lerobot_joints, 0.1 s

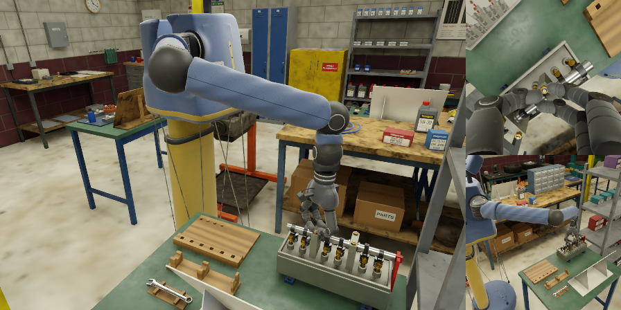R joints 92 44 -109 86 -73 2 -17, 840 -373 175, 0 -1 -100, -86 51 -1, 0, tips 0 -13 159, 15 14 161, -15 1 155. Torso joints 888. Camera 1124 -1098 763, -59 70 -41, 77 64 -2
{"j1.pos": 92.2, "j2.pos": 43.9, "j3.pos": -109.3, "j4.pos": 85.6, "j5.pos": -72.5, "j6.pos": 2.1, "j7.pos": -17.3, "grip.pos": 0, "thumb_x.pos": 0.0, "thumb_y.pos": -12.8, "thumb_z.pos": 159.4, "index_x.pos": 15.2, "index_y.pos": 14.4, "index_z.pos": 161.3, "middle_x.pos": -15.2, "middle_y.pos": 0.5, "middle_z.pos": 155.2, "t1.pos": 888.2}

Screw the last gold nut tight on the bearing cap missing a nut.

{"j1.pos": 90.1, "j2.pos": 44.3, "j3.pos": -105.9, "j4.pos": 84.9, "j5.pos": -74.6, "j6.pos": 0.8, "j7.pos": 6.1, "grip.pos": 0, "thumb_x.pos": 0.0, "thumb_y.pos": 2.6, "thumb_z.pos": 148.8, "index_x.pos": 15.2, "index_y.pos": -2.6, "index_z.pos": 151.9, "middle_x.pos": -15.2, "middle_y.pos": -1.3, "middle_z.pos": 153.1, "t1.pos": 888.6}
